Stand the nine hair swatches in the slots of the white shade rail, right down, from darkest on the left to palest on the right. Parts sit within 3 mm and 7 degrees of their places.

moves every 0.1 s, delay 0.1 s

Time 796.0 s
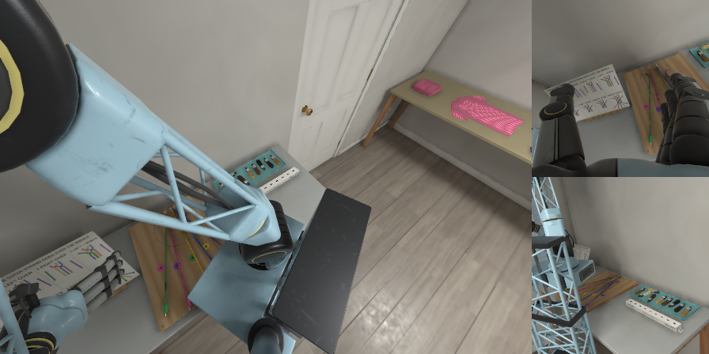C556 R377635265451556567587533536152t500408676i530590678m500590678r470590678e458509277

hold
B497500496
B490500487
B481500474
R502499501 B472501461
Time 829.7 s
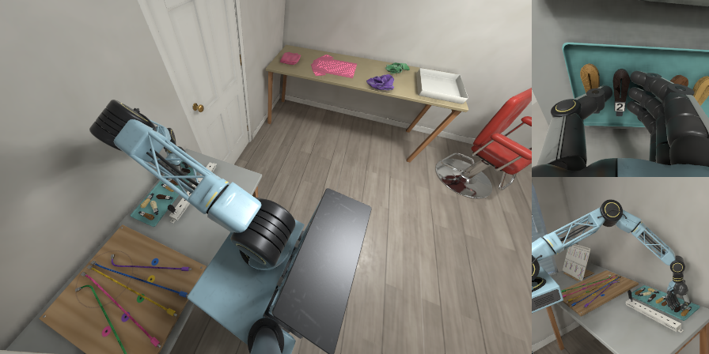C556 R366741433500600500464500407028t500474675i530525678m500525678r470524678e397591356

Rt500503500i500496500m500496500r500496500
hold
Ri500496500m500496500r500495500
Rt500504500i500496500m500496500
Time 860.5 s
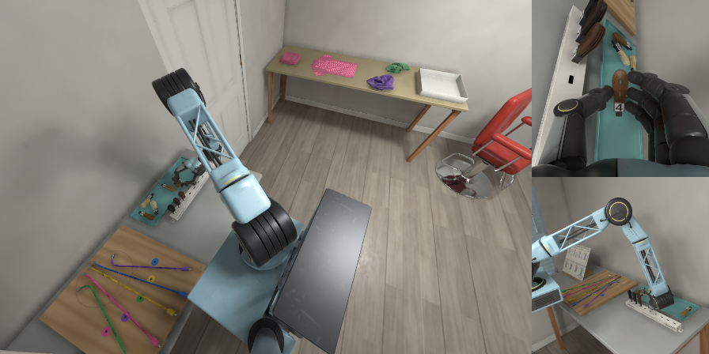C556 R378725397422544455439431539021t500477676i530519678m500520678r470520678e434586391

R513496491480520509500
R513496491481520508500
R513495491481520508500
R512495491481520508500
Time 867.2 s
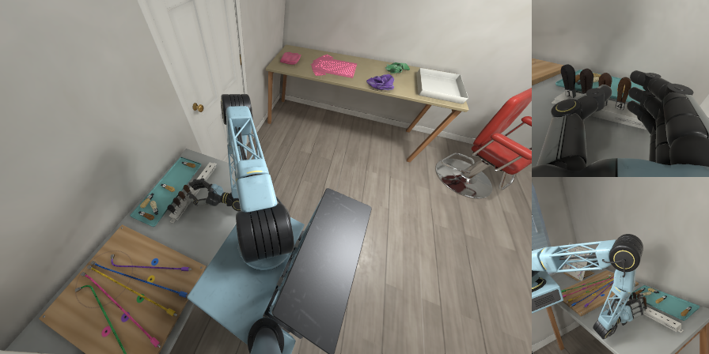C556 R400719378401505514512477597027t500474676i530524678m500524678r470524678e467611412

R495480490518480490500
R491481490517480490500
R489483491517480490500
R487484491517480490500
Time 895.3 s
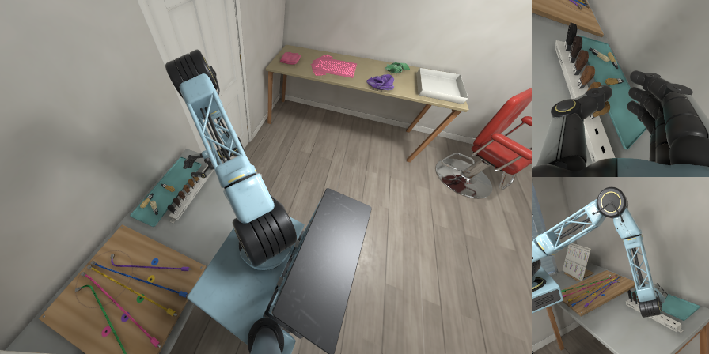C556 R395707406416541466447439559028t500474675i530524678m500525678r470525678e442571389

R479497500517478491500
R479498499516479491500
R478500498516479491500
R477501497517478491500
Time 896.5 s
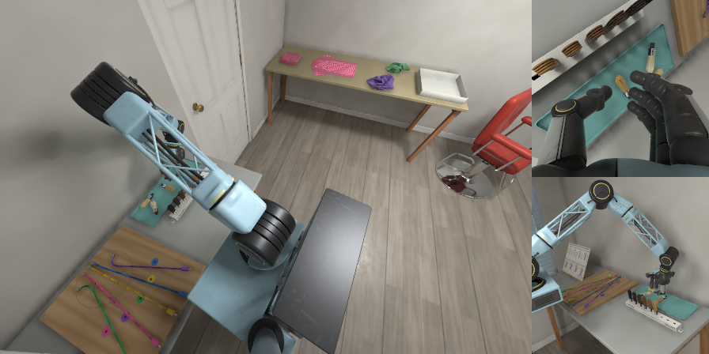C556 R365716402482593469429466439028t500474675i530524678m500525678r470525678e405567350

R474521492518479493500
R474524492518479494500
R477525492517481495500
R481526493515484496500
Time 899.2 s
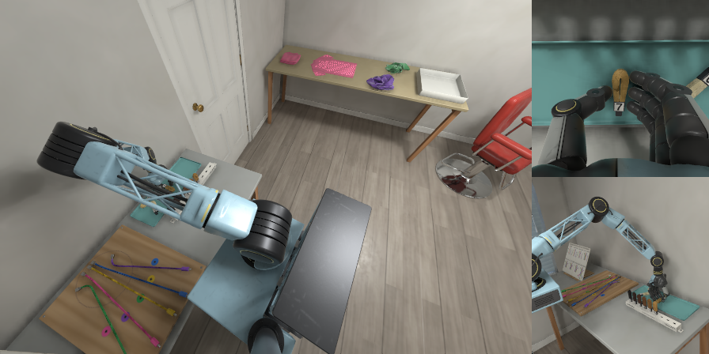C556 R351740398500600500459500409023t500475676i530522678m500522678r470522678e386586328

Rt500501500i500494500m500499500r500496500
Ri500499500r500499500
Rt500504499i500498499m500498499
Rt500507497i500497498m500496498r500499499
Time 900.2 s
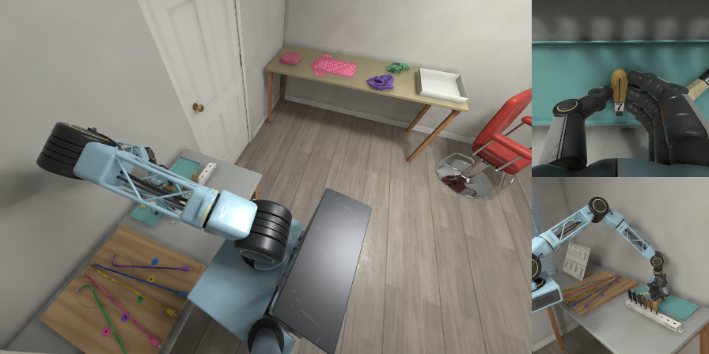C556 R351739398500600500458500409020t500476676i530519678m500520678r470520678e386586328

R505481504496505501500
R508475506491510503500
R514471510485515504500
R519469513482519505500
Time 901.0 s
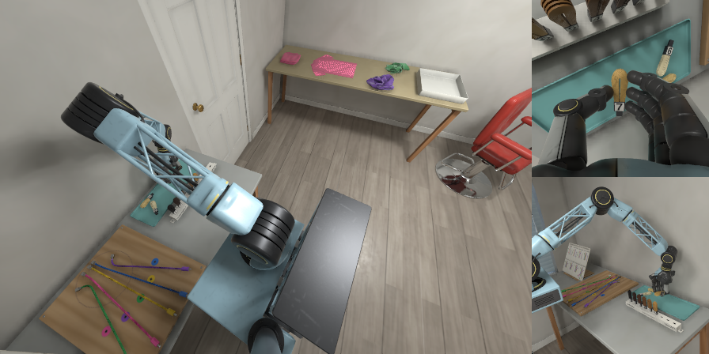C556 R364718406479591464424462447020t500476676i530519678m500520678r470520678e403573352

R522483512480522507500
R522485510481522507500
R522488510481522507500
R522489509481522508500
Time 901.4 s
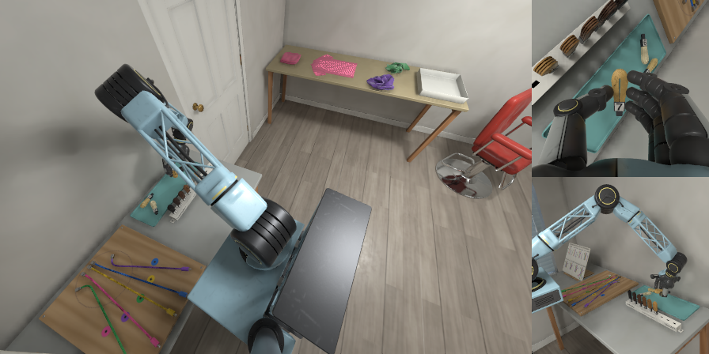C556 R373712410457576452418445486020t500476676i530519678m500520678r470520678e415572367

R521491509481522508500
R521493508481522508500
R520495507481522509500
R521496506482523509500
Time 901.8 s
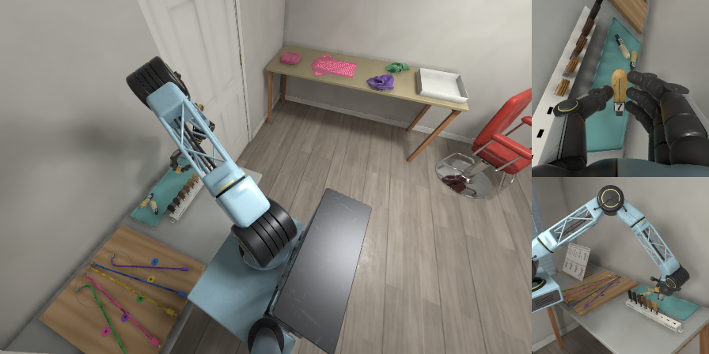C556 R380709413436559451425438523020t500476676i530519678m500520678r470520678e428573381

R520497505482522508500
R519498504482522509500
R519500504482522509500
R519501504482521509500
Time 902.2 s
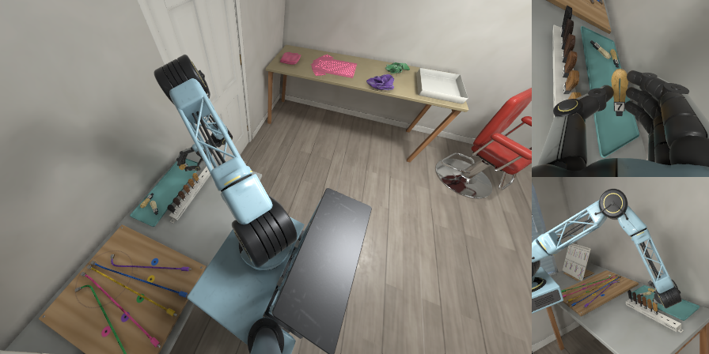C556 R389707415414536465450443565020t500476676i530519678m500520678r470520678e441577391

R518503503482521509500
R517504502482521510500
R516505502482521510500
R516506501482521509500
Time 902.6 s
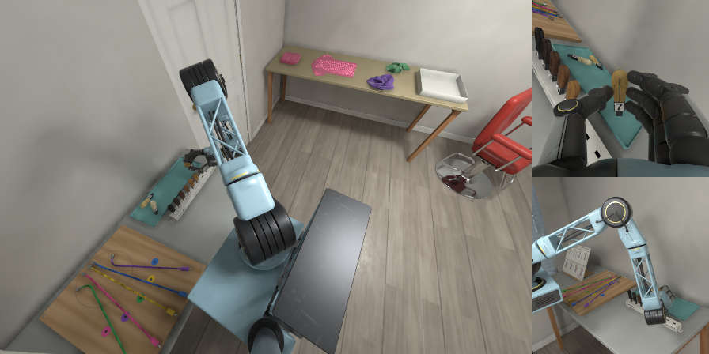C556 R395708417403519484477456587020t500476676i530519678m500520678r470520678e453584400

R515508500482521509500
R515509499482521510500
R515511499482521510500
R514513498482520509500
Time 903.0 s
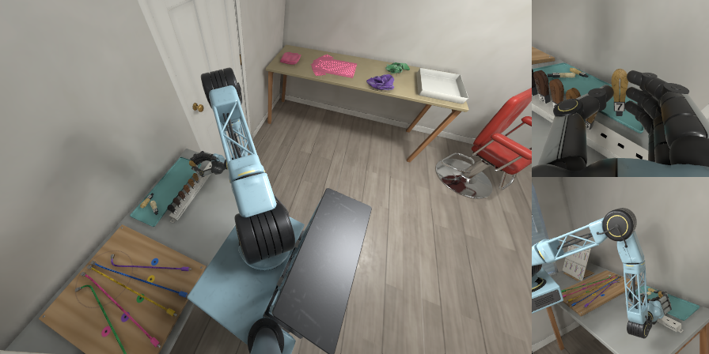C556 R401712417401505512510481598020t500476676i530519678m500520678r470520678e464593408

R511514497484518509500
R508514497486516508500
R506515497489512506500
R503514497492509504500
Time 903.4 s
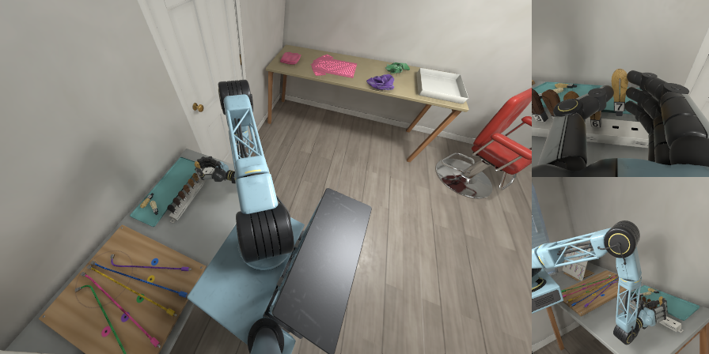C556 R405718417406499534534504594020t500476676i530519678m500520678r470520678e472605412

R501512497496505502500
R500508497
R500504498500500500500
hold
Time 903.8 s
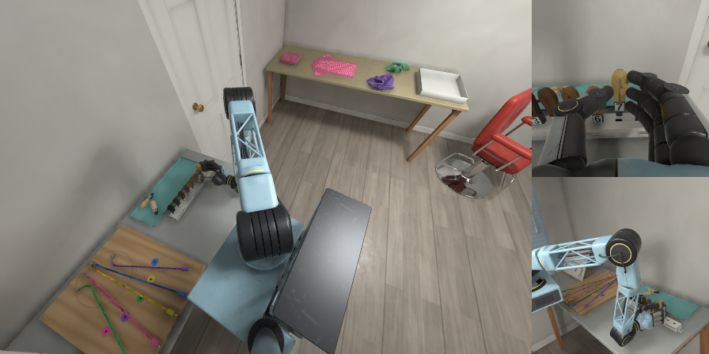C556 R405722416408498538538508592020t500476676i530519678m500520678r470520678e473610413

hold
R500500500
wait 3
R500501500
R500504500
R500506499500499500500
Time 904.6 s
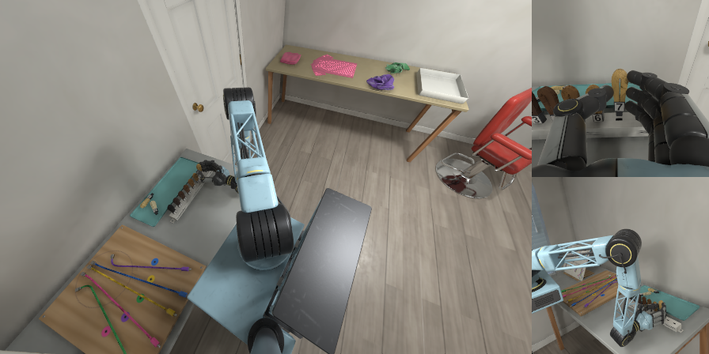C556 R405723416408499538538508592020t500476676i530519678m500520678r470520678e473611414

R500505499
R499504500
R499504500
R500503500
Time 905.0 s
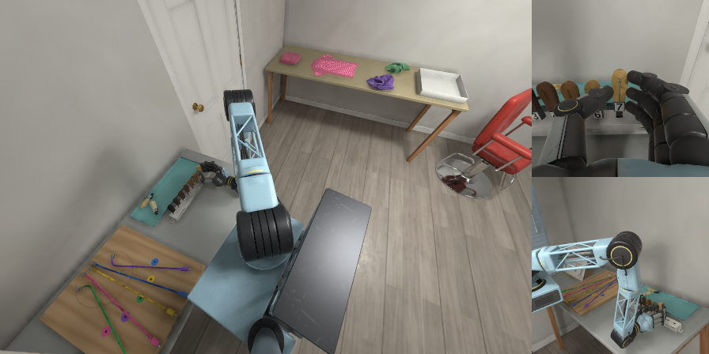C556 R405725416407499537537508593020t500476676i530519678m500520678r470520678e473613414

R500502500
R500503500
R500504499500500499500
R500504499
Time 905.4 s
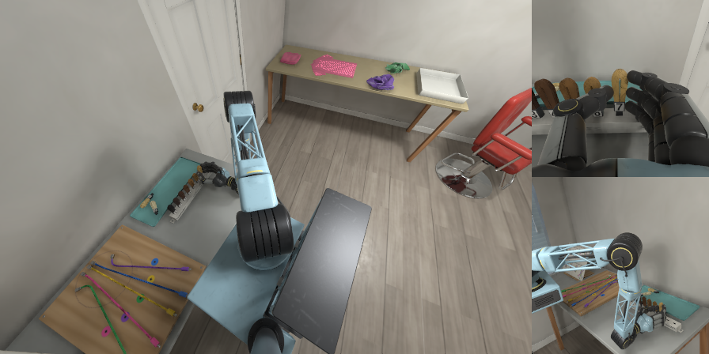C556 R405726416407499537537508593020t500476676i530519678m500520678r470520678e473614414

R500504499501500500500
R500505500501500500500
R500506500
R500505499501500499500
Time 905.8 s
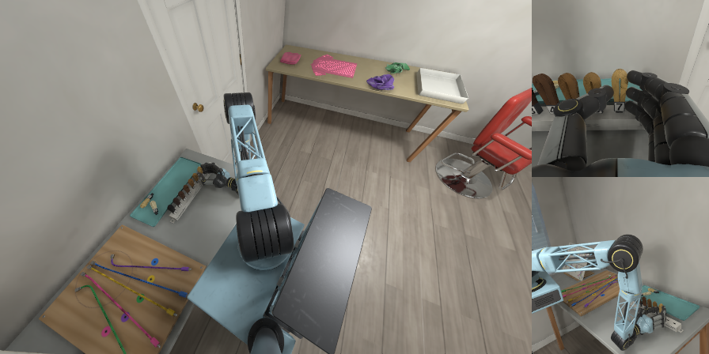C556 R405729416407499537537507593020t500476676i530519678m500520678r470520678e473616414

R500503499
hold
R500501500
hold
R500500500
Ri500498500r500497499
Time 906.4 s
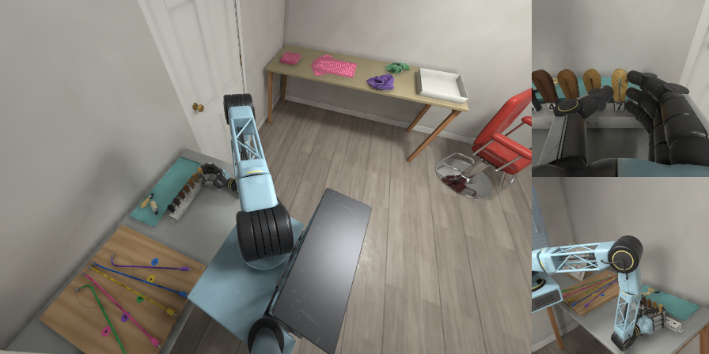C556 R405729415407499537537506593020t500476676i530519678m500520678r470520678e472617414

hold
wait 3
Rt500505498
Rt500502500i500499500m500499500r500499500
Rt500499500i500501500m500501500r500501500
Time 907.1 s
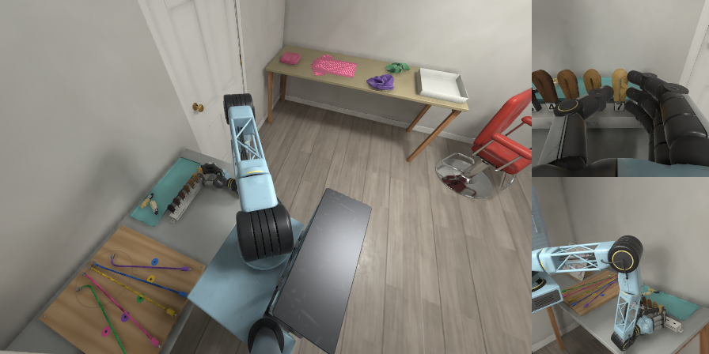C556 R405729415407499537537506593020t500476676i530519679m500520678r470520678e472617414

R500500501
Rt500499500i500501500m500501500r500501500
Rt500499500i500501500m500501500r500502500
Rt500498500i500503500m500503500r500503500
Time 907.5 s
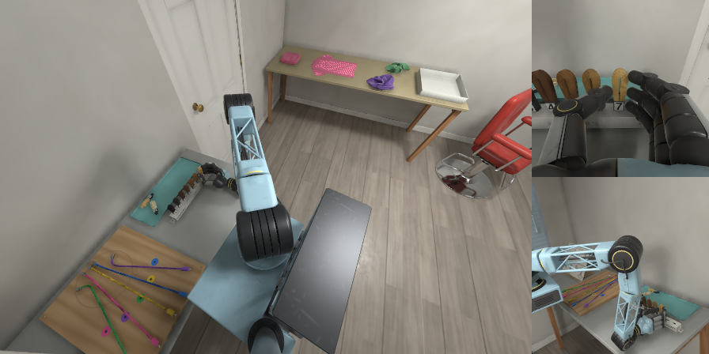C556 R405729416407499537537506593023t500475676i530521679m500521678r470522678e472616414

Rt500497500
hold
hold
hold
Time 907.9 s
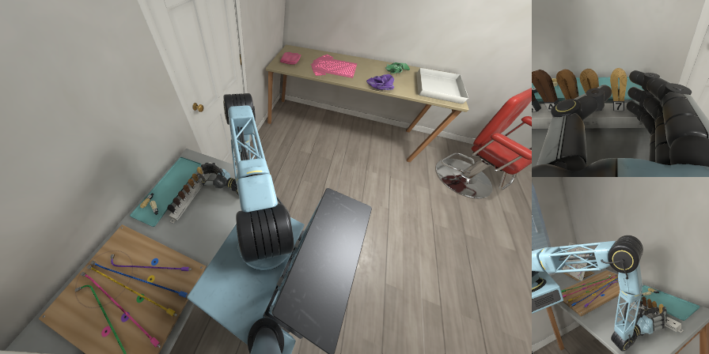C556 R405729416407499537537506593028t500472676i530523679m500524678r470524678e472616414

R501500500
R502499500
R505499498m500501500
R508498497t500501500i500502500r500501500
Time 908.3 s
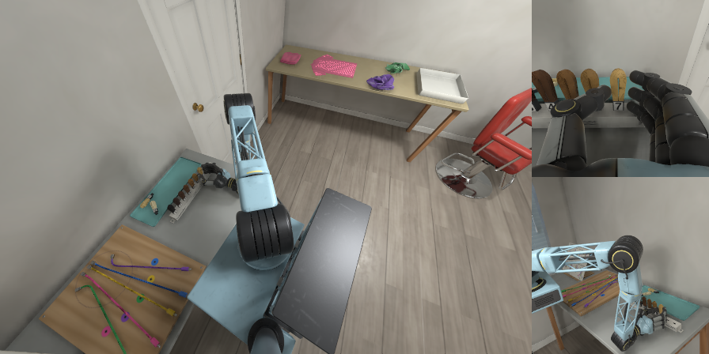C556 R406729415407499537537506593029t500472676i530523679m500524678r470524678e473616414

R512493494501499498500
R515488490501497495500
R513481485502494490500
R508474483503491486500t500501500i500497499m500498500r500499500
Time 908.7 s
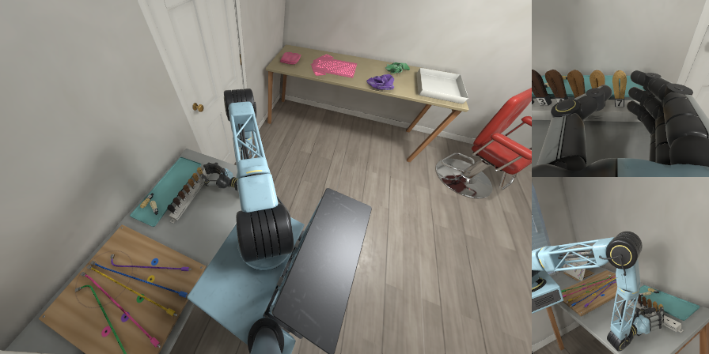C556 R411724411406506533533502594028t500473676i530525679m500525678r470524678e473607413

R500472482503489484500t500502499i500498499r500499500
R494473482503488483500t500505499i500496499m500497499r500498500
R488476483504488483500t500502500i500499500m500499500
R484478484504488484500t500502500i500499500m500499500
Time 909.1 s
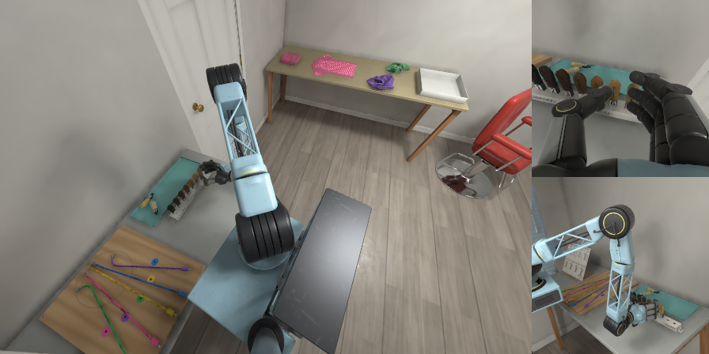C556 R409712403406530517515489598023t500476675i530522678m500522678r470523678e463580403

R481481485503487484500t500499500
R478483486503487484500
R476485486504487484500e470454457
R474488486504487485500
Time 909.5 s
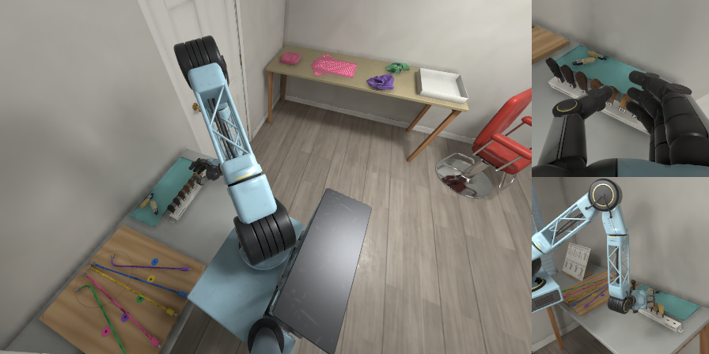C556 R400706396413550503493482598024t500475675i530522678m500522678r470523678e451559387

R471490487504487485500
R470492488505487485500
R468494488506487485500
R467497487506487486500
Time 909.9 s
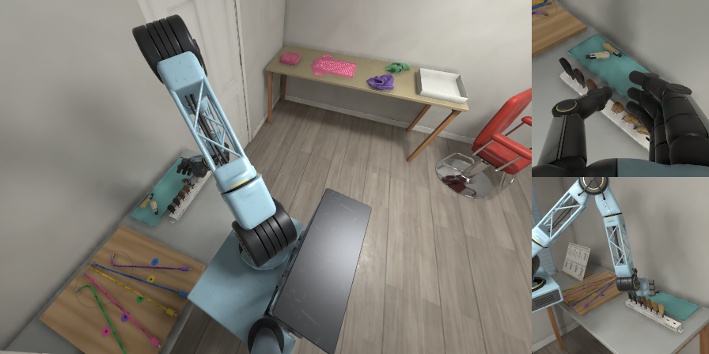C556 R387704391426567492470479593024t500475675i530522678m500522678r470523678e442547370

R465499488506486486500
R465502488506486487500
R463504488507487487500
R462506488507487487500
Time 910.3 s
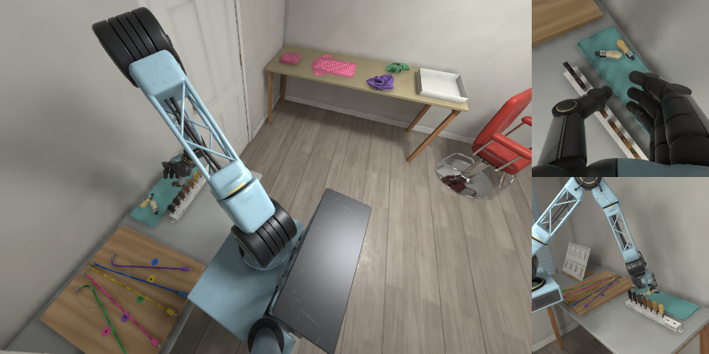C556 R372705385442580485448478583024t500475675i530522678m500522678r470523678e432543357

R461508489508486487500
R461511489508486488500
R460513489509487488500
R460515488509487488500
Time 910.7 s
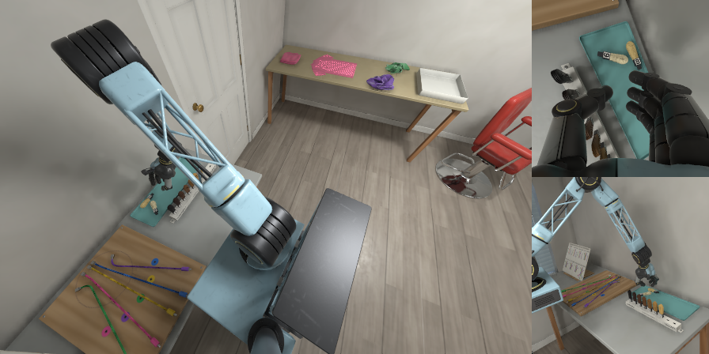C556 R356710381461591486429480568024t500475675i530522678m500522678r470523678e418547345

R459517489509487489500
R459520489510488489500
R459523490510488489500
R459526489510488489500
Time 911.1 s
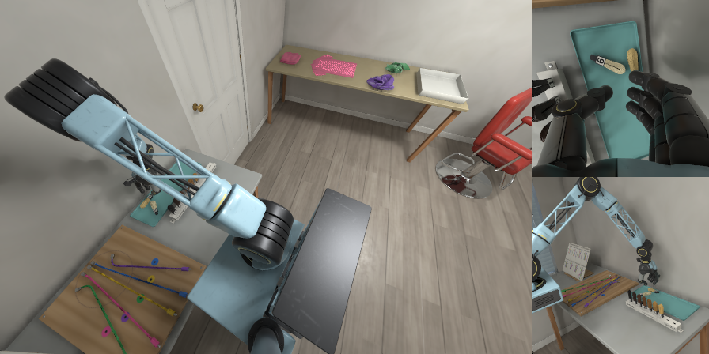C556 R341718377476597491416484553024t500475675i530522678m500522678r470523678e399559327

R463528491510489490500
R469528493509491491500
R477524495507493493500
R484521496505495496500
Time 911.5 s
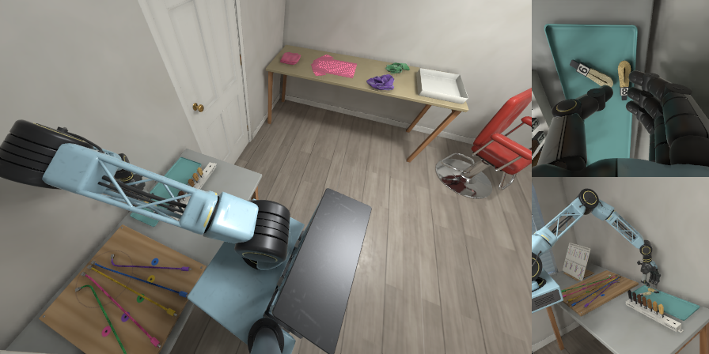C556 R327729374490600501408491539024t500475675i530522678m500522678r470523678e385578311

R492516498503497498500
R497512499
R499506500
hold
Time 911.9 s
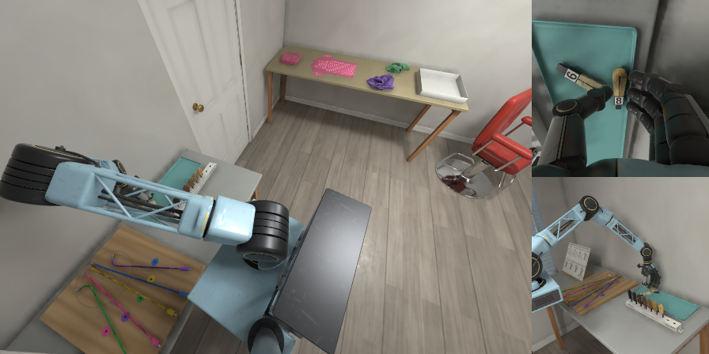C556 R324734373492600503407492536024t500475675i530522678m500522678r470523678e383584308

hold
hold
R500500500
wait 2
R500505499m500499500e500502503
R500509498t500503500i500496500m500497500r500496500e500503503
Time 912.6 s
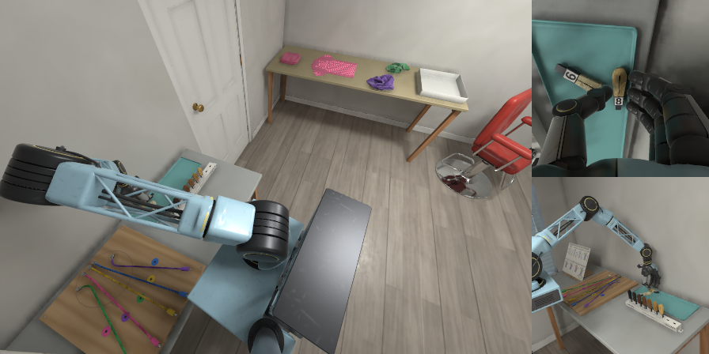C556 R324734373492600503407491536024t500475675i530522678m500522678r470523678e383584309

R501510498t500504500
R501508499t500501500i500501500m500499500r500501500
R500505500t500502500i500499500m500498500r500499500
R500503500t500500501m500499500
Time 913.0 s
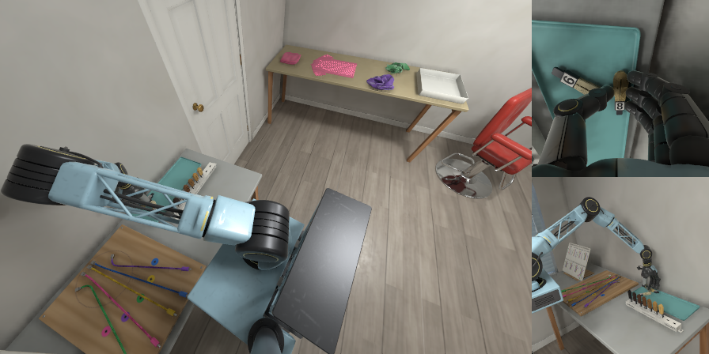C556 R324738373492600503407491536019t500477675i530520678m500520678r470521678e382586310

R502501500t500501500i500499500r500499500
R504501499t500503499i500498499m500498499r500498499
R506500498t500504498
R507500498t500504499i500498500
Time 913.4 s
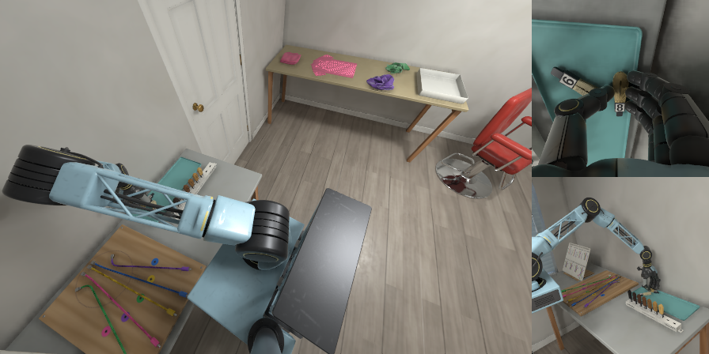C556 R325739372492600503407491536017t500479675i530519678m500519678r470519677e382586310

R508500497m500497499r500499500
R508501497i500499500m500498500
R506501498r500499500
Rt500501500m500498500
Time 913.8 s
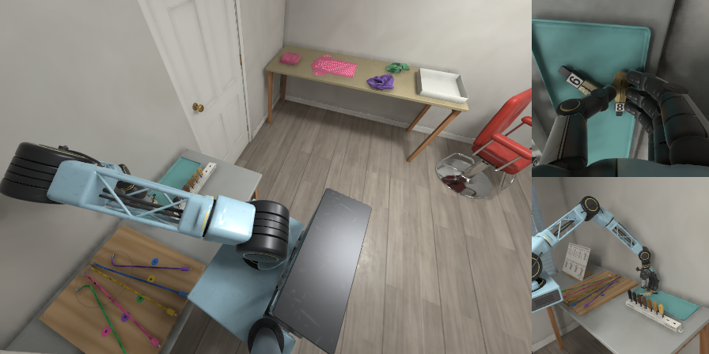C556 R329738371492600503407491536013t500482674i530517677m500518677r470519677e383583310

Rt500498500i500501500m500501500r500501500
R501502502t500494501i500505500m500504500r500504500
R501502505t500491502i500507501m500507501r500506501
R501502507t500492501i500507501m500507501r500506501
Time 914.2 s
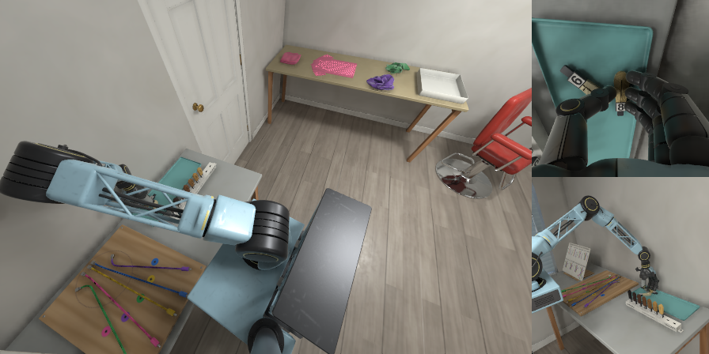C556 R329739372492600503407491536017t500479675i530519677m500519677r470520677e383584310

R500501505m500505501
R500499503i500502500m500502500r500501500
R500499501t500499500
hold
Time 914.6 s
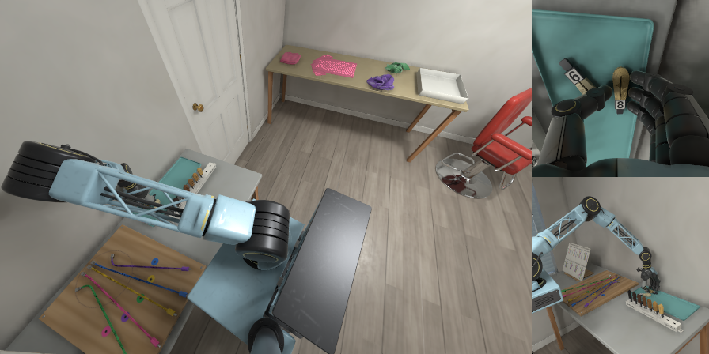C556 R329739374492600503407491536029t500473676i530525678m500525678r470525678e383584311

hold
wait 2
R498500499500499498500t500501500m500499500
R497500499499498495500t500504499i500498499m500498499r500498499
R497502499498498494500t500501500i500499500m500499500r500499500
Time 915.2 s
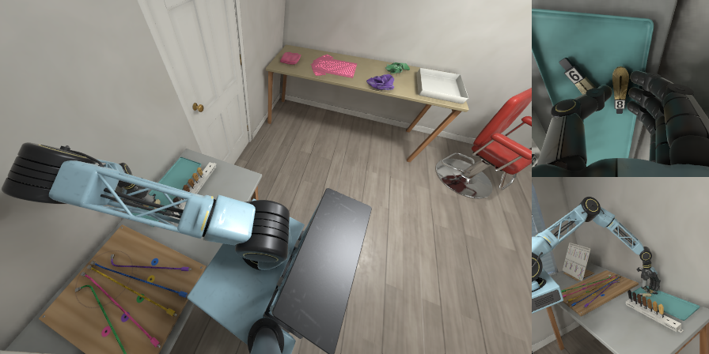C556 R328739374496600502406496534026t500475675i530524678m500524678r470524678e382587310

R499505499498499495500t500503499i500498500m500498500r500498500
R500505500t500504499i500497500m500497500r500498500
R500504500t500500501i500500501m500499500r500500501e500502504
Rt500499501i500501500
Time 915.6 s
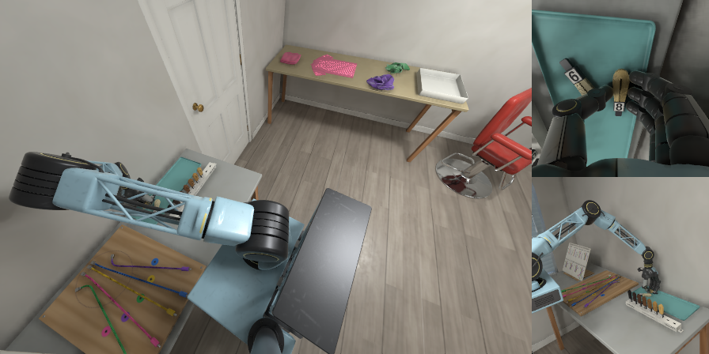C556 R328740373499600501406499534023t500476675i530522678m500523678r470522678e381590310

Rt500498501m500501500r500501500
Ri500497500m500497500r500497500
Ri500496500m500496500r500495500
hold
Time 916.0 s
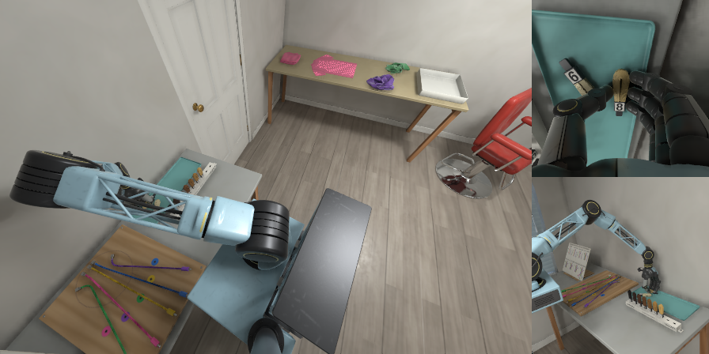C556 R328740373499600501406499534022t500475676i530521678m500521678r470520678e381590310

Ri500495500m500499500r500495500
Ri500499500m500501500r500495500
Rm500501500r500494500
Rt500501500i500499500m500499500r500499500
Rt500504499i500497499m500497499r500498499
Rt500506498i500496499m500496499r500497498
Rr500496498
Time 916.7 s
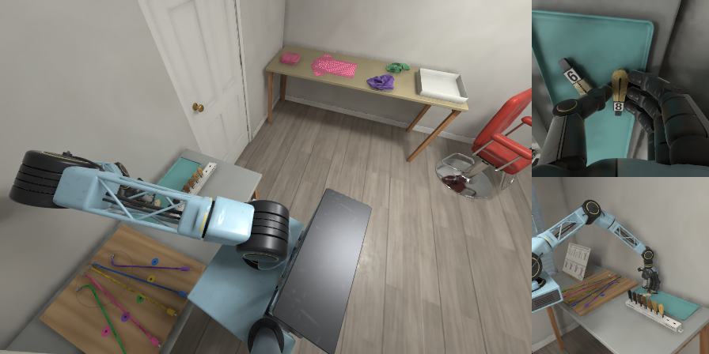C556 R328740373499600501406499534021t500476675i530520678m500520678r470519678e381590310

Ri500496499
hold
hold
R502498501500500501500
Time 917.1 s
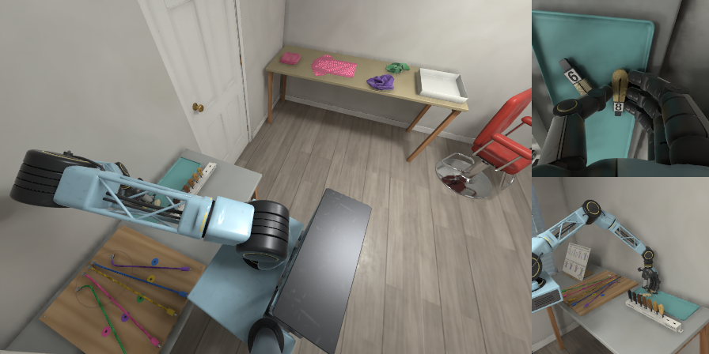C556 R328740373499600501406499534021t500476675i530520678m500520678r470518678e381590310

R503493503499501502500
R506488506497504504500
R510485509495506506500
R518483515493508509500
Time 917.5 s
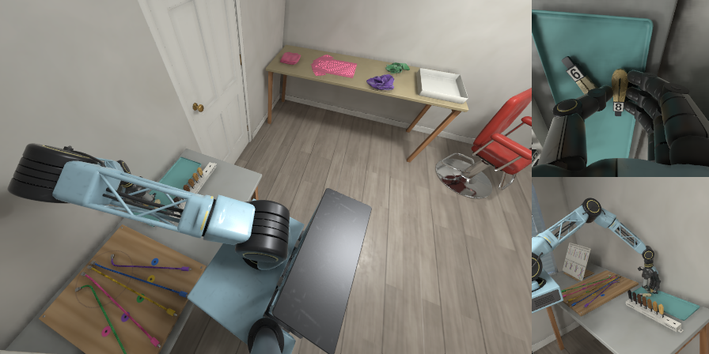C556 R330737375495600498407496537020t500476675i530519678m500520678r470518678e384583316

R523481520491510511500
R526481522490512512500e534466556
R526483522490512513500
R526484521491512513500
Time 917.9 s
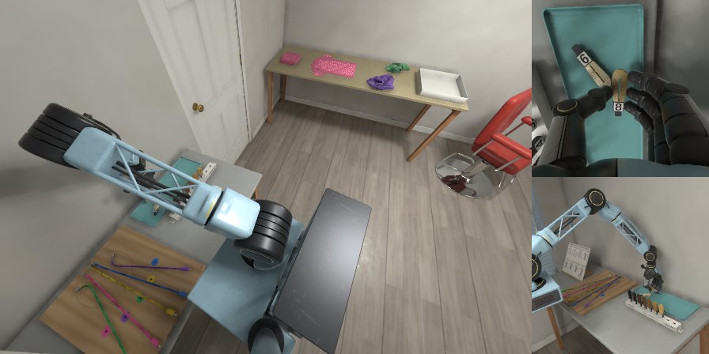C556 R339729383478597488416487552020t500476675i530519678m500520678r470518678e397569337

R526485521491512512500
R526486521491512512500
R527487522490512512500
R528487522491513513500e544490547
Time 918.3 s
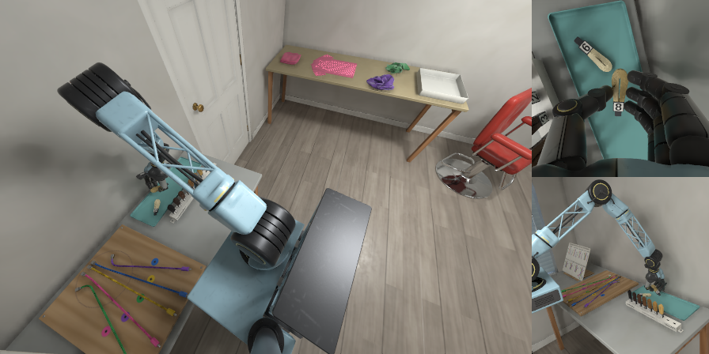C556 R351722393457588481431481570020t500476675i530519678m500520678r470518678e413562356

R529488521491513513500
R530489521491513513500
R529490520492513513500
R529491519493514514500
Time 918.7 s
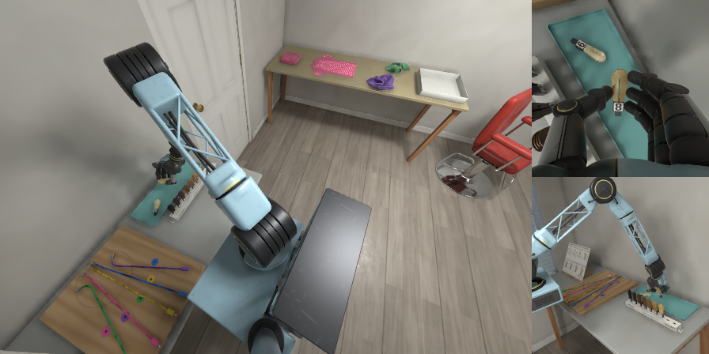C556 R361718400440578481448479583020t500476675i530519678m500520678r470518678e430560373

R529491519493514514500
R530492519493514514500
R529493519493513514500
R529495518494513514500
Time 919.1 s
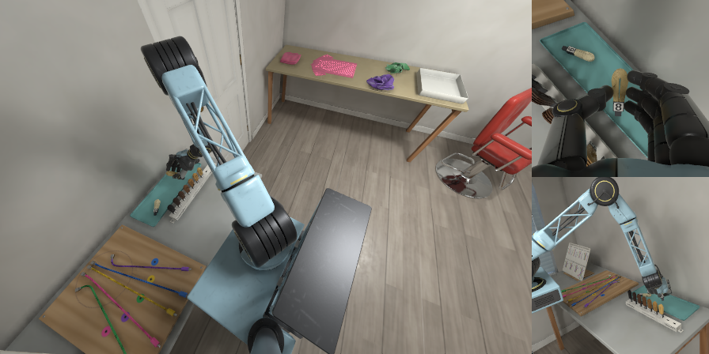C556 R373714409423563489470480593020t500476675i530519678m500520678r470518678e444562385

R529496517494513514500
R529497515495513514500
R528497515495514514500
R528499514495514515500
